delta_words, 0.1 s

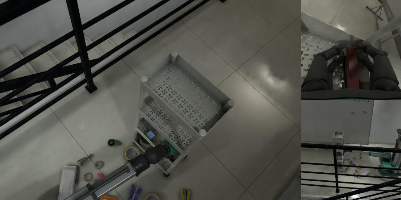R 299 1302 379, 71 54 44, 70 -48 -53, 26, tips 18 -20 146, 18 21 146, -18 22 146, -18 -21 146. Camera 1631, 9 90 42, 100 -10 0

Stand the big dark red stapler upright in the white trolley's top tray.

R right 0 tipaway 0 close 7t500504500i500496500m500496500r500504500
